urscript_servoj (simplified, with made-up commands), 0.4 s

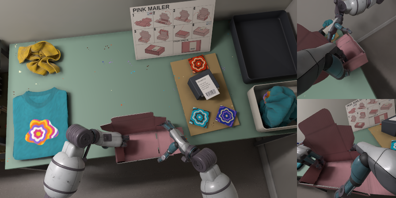R joints 38 24 -14 103 53 -56 38, 730 -94 829, 1 79 -62, 100 -6 -6, 119, tips 24 -29 142, 29 147 142, 6 146 144. L joints 66 28 -36 83 77 -85 -59, 745 114 823, -1 -2 -100, -1 100 -2, 27, tips 21 -44 152, 30 -90 154, 6 -92 154. Torso joints 463. Base. Camera 557 -27 2106, 30 -4 -95, -13 -99 0
right: servoj([0.6643, 0.4113, -0.2415, 1.7945, 0.9281, -0.9829, 0.6671])
right: rq_move(0)
right: set_thumb([0.024, -0.029, 0.142])
right: set_index([0.029, 0.147, 0.142])
right: set_middle([0.006, 0.146, 0.144])
left: servoj([1.1574, 0.4882, -0.6314, 1.4418, 1.3504, -1.4776, -1.0257])
left: rq_move(198)
left: set_thumb([0.021, -0.044, 0.152])
left: set_index([0.030, -0.090, 0.154])
left: set_middle([0.006, -0.092, 0.154])
set_torso([0.463])
set_base([0.000, 0.000, 0.0000])

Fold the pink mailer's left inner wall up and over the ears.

right: servoj([0.6699, 0.4107, -0.2462, 1.7829, 0.9376, -0.9796, 0.6506])
right: set_thumb([0.020, -0.028, 0.143])
right: set_index([0.030, 0.138, 0.148])
right: set_middle([0.006, 0.141, 0.147])
left: servoj([1.1571, 0.4869, -0.6367, 1.4317, 1.3416, -1.4746, -1.0323])
left: rq_move(200)
left: set_thumb([0.021, -0.046, 0.151])
left: set_index([0.030, -0.089, 0.154])
set_base([0.000, 0.000, 0.0001])
